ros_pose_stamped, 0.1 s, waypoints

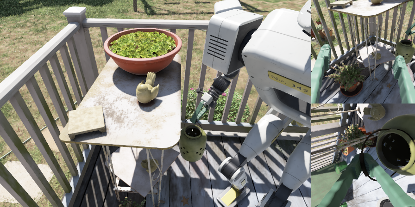R 149 -398 576, 76 -4 -65, -65 -3 -76, 0. L 516 122 817, -2 -97 -24, -97 8 -24, 124. Camera 819 101 1386, -48 -59 -64, -77 64 -2
right_pose: {position: {x: 0.1492, y: -0.3978, z: 0.5761}, orientation: {x: -0.646, y: 0.639, z: -0.310, w: 0.279}}
right_gripper: {position: 0.0000}
left_pose: {position: {x: 0.5162, y: 0.1216, z: 0.8174}, orientation: {x: 0.476, y: -0.627, z: 0.483, w: 0.384}}
left_gripper: {position: 0.1240}

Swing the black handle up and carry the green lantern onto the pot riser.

right_pose: {position: {x: 0.1256, y: -0.3544, z: 0.5561}, orientation: {x: -0.737, y: 0.558, z: -0.234, w: 0.302}}
left_pose: {position: {x: 0.5165, y: 0.1220, z: 0.8172}, orientation: {x: 0.476, y: -0.627, z: 0.483, w: 0.384}}
